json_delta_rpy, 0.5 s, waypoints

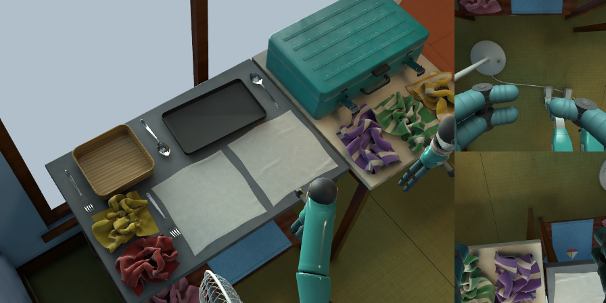R 499 -74 1023, 0 0 -100, -1 100 0, 126, tips 0 -75 146, 12 74 147, -12 74 147. L 531 312 996, 0 0 -100, 0 -100 0, 28, tips 0 26 129, 12 -19 131, -12 -19 131. Base. Camera 112 870 2466, 44 -28 -85, -51 -86 2

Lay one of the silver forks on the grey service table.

{"right": {"position": {"x": 0.0, "y": 0.0, "z": 0.1}}, "left": {"grip": 0.16, "thumb": {"thumb_x": 0.0, "thumb_y": -6.6, "thumb_z": 0.2}, "index": {"index_x": 0.0, "index_y": 1.5, "index_z": -0.1}, "middle": {"middle_x": 0.0, "middle_y": 1.5, "middle_z": -0.1}}, "base": {"forward": 10.6, "left": 0.0, "turn_left": 0.0}}
